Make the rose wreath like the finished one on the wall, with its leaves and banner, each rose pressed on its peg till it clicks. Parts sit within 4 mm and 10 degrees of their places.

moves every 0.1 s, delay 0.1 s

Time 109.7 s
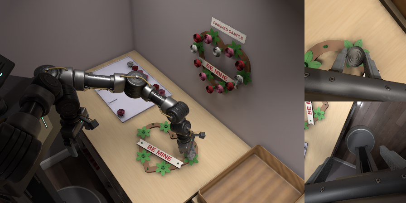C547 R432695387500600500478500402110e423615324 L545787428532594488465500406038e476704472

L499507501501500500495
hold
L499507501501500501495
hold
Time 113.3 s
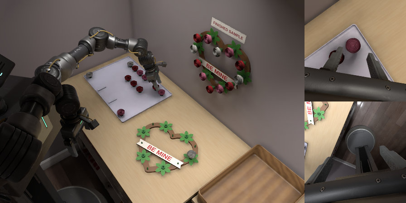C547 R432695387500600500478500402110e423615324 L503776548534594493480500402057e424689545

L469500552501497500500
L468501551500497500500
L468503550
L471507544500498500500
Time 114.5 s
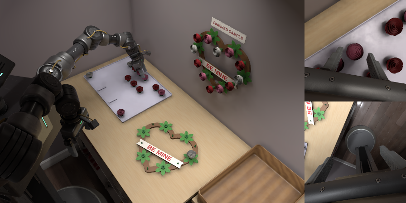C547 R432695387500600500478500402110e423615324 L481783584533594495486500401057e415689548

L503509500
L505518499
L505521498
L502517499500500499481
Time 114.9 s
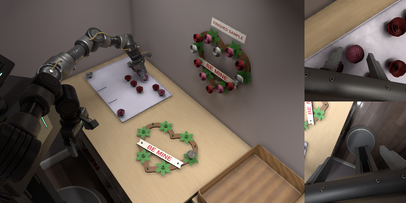C547 R432695387500600500478500402110e423615324 L482788583533594495486500401057e417692547

L500510500
L499504501500500500500
L500500500
hold
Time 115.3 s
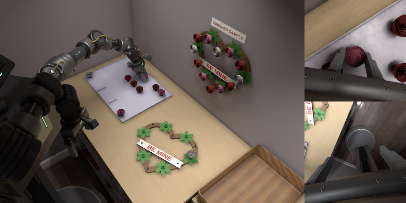C547 R432695387500600500478500402110e423615324 L483792583534594495486500401043e419695546

hold
hold
hold
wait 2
L500485499500500500497
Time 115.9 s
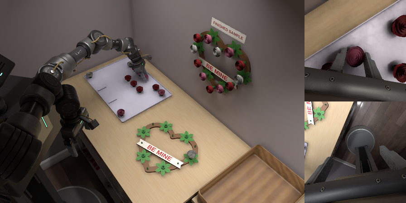C547 R432695387500600500478500402110e423615324 L483792583534594495486500401039e419695546

L501470498
L505460489
L511460475
L518470462
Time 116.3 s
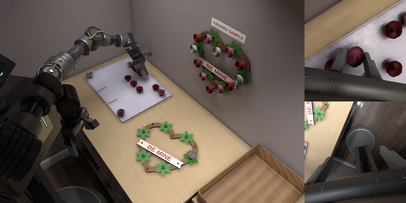C547 R432695387500600500478500402110e423615324 L484782582534594495486500401038e415689548

L523482454500500500497
L526492449
L526497448
L526499447
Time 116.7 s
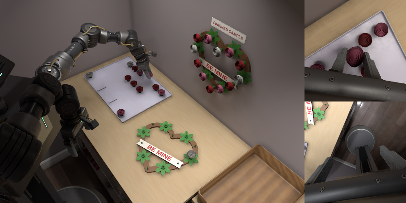C547 R432695387500600500478500402110e423615325 L492773565534594496486501401037e413686549

L526500447499501500500
L525500448499501500497
L525500448
L526500449
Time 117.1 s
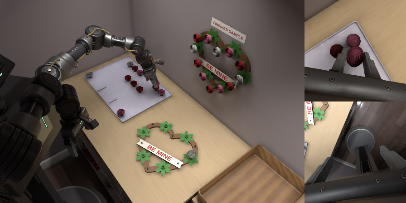C547 R432695387500600500478500402110e423615325 L502773543534594495486500401036e421688546

L526500449e530505485
L526500447
L525499448
L524500448
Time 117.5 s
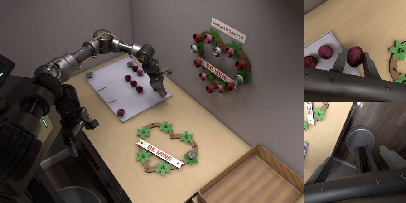C547 R432695387500600500478500402110e423615325 L513773522534594495485500401035e432691540

L525500449
L526500448
L526500449
L525500448
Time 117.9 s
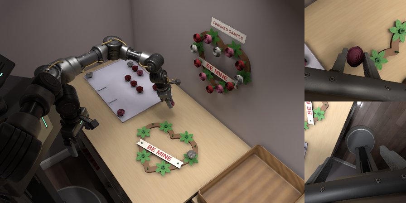C547 R432695387500600500478500402110e423615325 L523773501534594495485499401035e446694530

L525500448
L525500448501501500500e533500460
L525501449e531502457
L523503453e526504459
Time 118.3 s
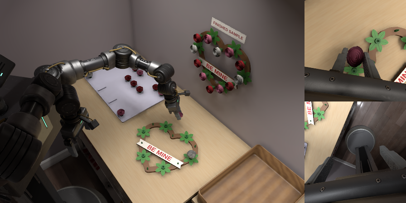C547 R432695387500600500478500402110e423615325 L533773480534594495485500401035e459696515

L519507461e520505464
L514509473
L508510484
L503508493
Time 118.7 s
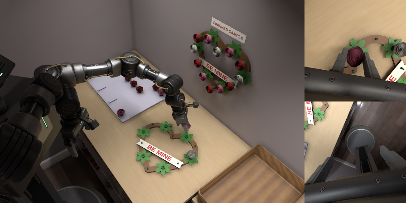C547 R432695387500600500478500402110e423615325 L541776463533594495484500401035e469698500

hold
hold
hold
hold
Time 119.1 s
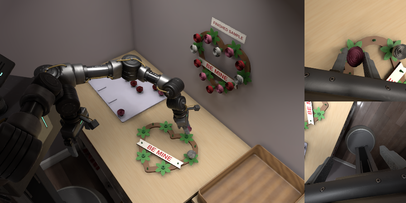C547 R432695387500600500478500402110e423615325 L542778462534594495484500401035e469699497

L499505500
L499510500
L500514500
L500515500
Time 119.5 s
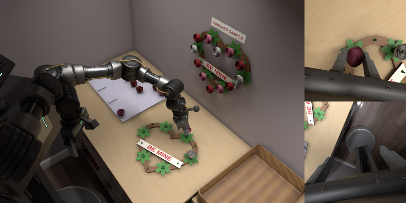C547 R432695387500600500478500402110e423615324 L542780462534594495484500401035e469700497

L500514500
L500511500500500500495
L500509499
L499509499
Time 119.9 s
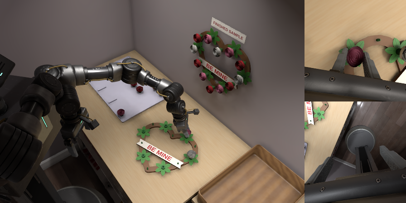C547 R432695387500600500478500402110e423615324 L542786462533594495484500401035e469703496

L499508500
L500507500
L500507500499500500495
hold
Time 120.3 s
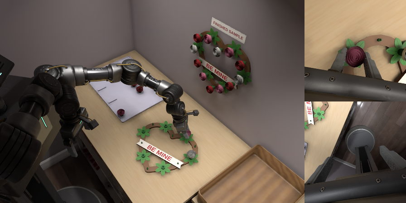C547 R431695387500600500478500402110e423615324 L542787462534594495485501401039e469705495

L500507500499500501495
hold
L500507500500500501495
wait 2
L500503500500500501505
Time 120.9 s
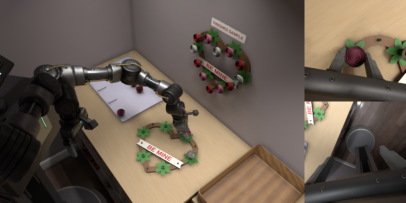C547 R431695387500600500478500402110e423615325 L542787462535594495485500401043e469705496

L500500500500500501511
hold
L500495500
L499483500
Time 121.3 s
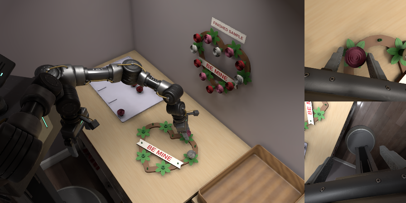C547 R432695387500600500478500402110e423615324 L542788462534594495485500401054e469705496

L497471504
L490471521500501500500
L482481541500502500503e481485541
L477490552500503500500
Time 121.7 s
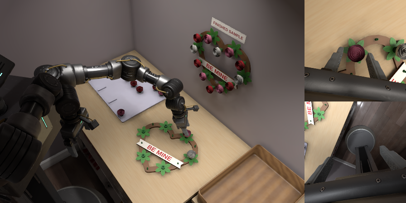C547 R432695387500600500478500402110e423615324 L541779464534594495484500401054e467700501

L475496554499503500500
L475499554499503501500
L476500553500503501500
L477500552500503500500
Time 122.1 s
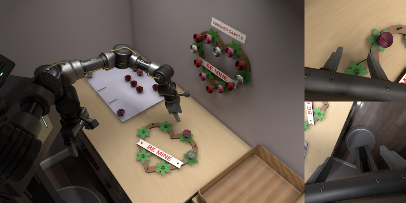C547 R432695387500600500478500402110e423615324 L531776486534594493480500402057e456697519

L476500553500503500500
L476500553500503500500
L476500555500503500500
L476500554500503500500
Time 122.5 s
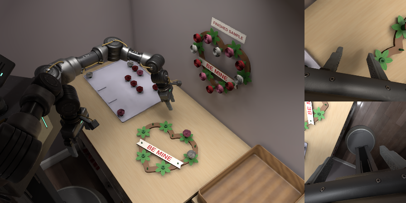C547 R432695387500600500478500402110e423615324 L522776508533594492476500403057e443695532

L476499554500502500500
L475500554500502500500
L475500554500503500500
L475501554500503500500
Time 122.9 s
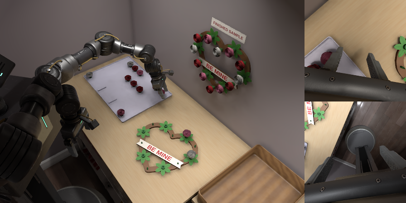C547 R432695387500600500478500402110e423615324 L512776530533594490472500404057e431692541

L477503552500503500500
L479508547
L482512540501502500500
L489514526
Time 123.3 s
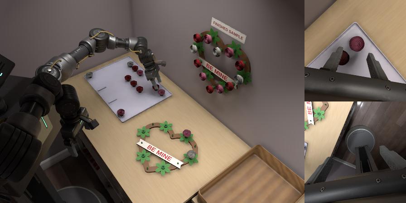C547 R432695387500600500478500402110e423615324 L503778551532594489469499405057e424691545

L494514514
L498510504
L499504501500500500500
hold
